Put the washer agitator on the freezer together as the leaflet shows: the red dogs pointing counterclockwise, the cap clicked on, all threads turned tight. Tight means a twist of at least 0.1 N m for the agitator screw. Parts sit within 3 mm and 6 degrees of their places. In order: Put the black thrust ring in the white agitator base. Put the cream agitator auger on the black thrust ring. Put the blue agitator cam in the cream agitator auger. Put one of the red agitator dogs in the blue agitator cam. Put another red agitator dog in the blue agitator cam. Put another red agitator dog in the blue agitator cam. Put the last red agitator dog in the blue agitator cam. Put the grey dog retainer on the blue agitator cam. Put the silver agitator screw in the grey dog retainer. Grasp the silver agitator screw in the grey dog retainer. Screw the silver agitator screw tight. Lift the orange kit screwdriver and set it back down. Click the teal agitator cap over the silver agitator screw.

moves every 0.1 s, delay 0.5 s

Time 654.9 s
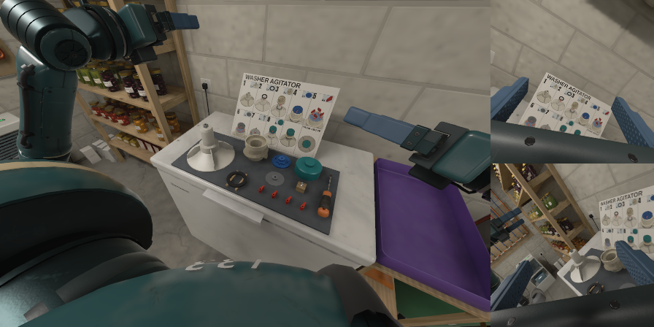C544 R548533312448506585581535546110e624566220 L463514367546508588586471458110e395569306

hold
Re504491497
Re508477493
Re510468490
Re509467490
Re507470492
Re505471493
Re504471493
Re502474495
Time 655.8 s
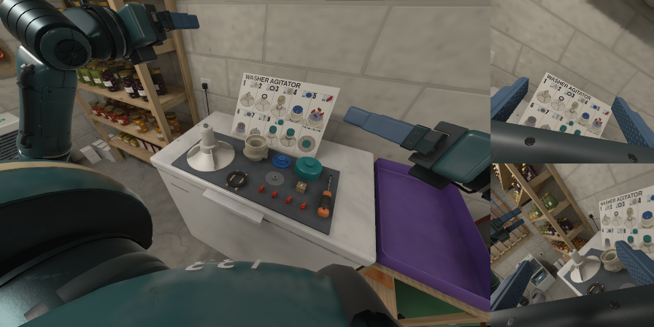C544 R548533312449506585581535546110e627558218 L463514367546508588586471458110e395570306

R500501500e502477496
Re501477495
Re500477496
Re499479497
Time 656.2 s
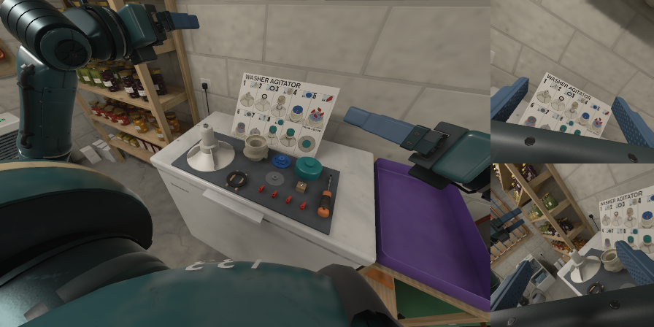C544 R548533312448506585581535546110e629546215 L463514367546508588586471458110e395570306

Re499480497
Re499482497
R500500500e498482498
Re497483499
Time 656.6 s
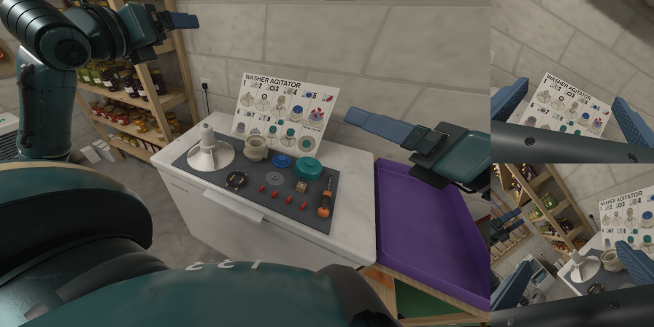C544 R548533312448506585581535547110e630536213 L463513367546508588586471458110e395569306

Re497484499
Re496482499
Re497483498
Re496484499
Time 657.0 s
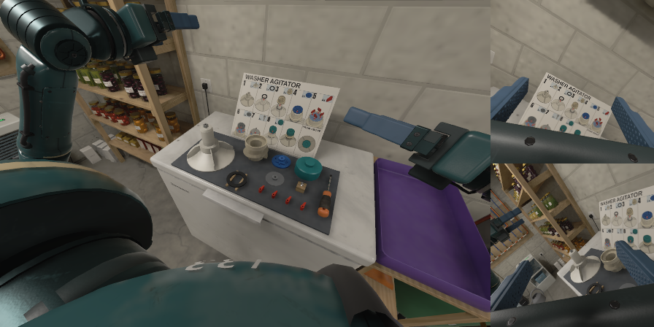C544 R548533312448506585581535547110e629528212 L463514367546508588586471458110e395570306

Re495482499
Re495482499 L500500500500500500486
R503500499 L503503503500501497500
R506500497 L508508506500503493500
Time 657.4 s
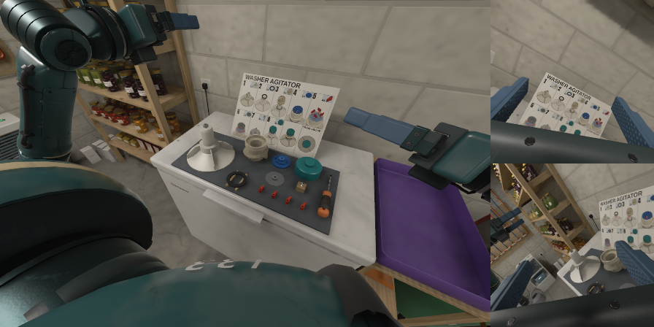C544 R548533312448506585581535547110e628521211 L463514367546508588586471458110e395570306

R512500493 L517517512500506484500
R518500490 L525524518501509474500
R525500487 L531532520501511468500
R531500484 L533536517502511466500e555565473
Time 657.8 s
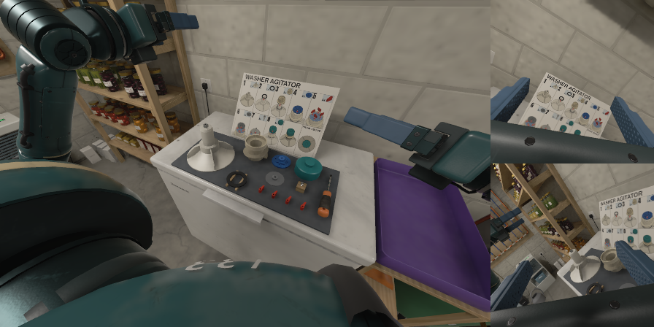C544 R548533312448506585581535547110e626516211 L463514368547507588585469457099e395570306

R535499482 L532537509503513465500e551556463
R536500481 L530535500505515464500e533539459
R532500482 L524528492506516467500e497512469
R527500486e494525473 L517520488505515474500e458481490
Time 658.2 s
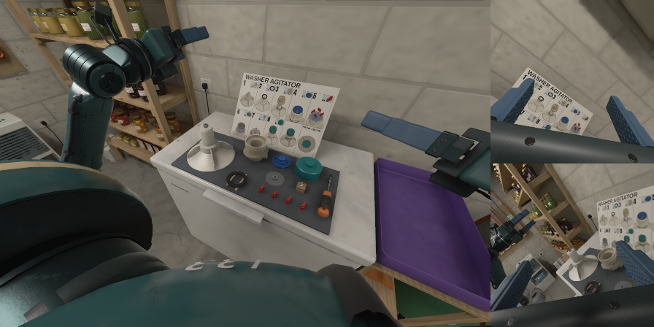C544 R554533309448507585581535547110e627518204 L471521373555493583569449450096e403583304

R523500488 L513515486504514479500e446463509
R523501489 L515515483505517482500e462465517
R527499486 L522514475507526483500e477465527
R531500484500500501500 L528513465509536486500e487465536
